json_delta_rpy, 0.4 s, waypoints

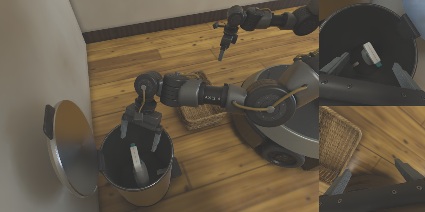R 441 -119 276, 0 0 -100, 0 -100 0, 110. L 550 594 344, -4 53 -85, 100 7 0, 110. Camera 351 792 902, 30 -52 -80, -88 -48 -2

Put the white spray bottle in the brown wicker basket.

{"right": {"position": {"x": -0.1, "y": 0.1, "z": 0.0}}, "left": {"position": {"x": -0.2, "y": 2.9, "z": -7.9}, "rotation": {"roll": -0.3, "pitch": -0.2, "yaw": 0.1}}}
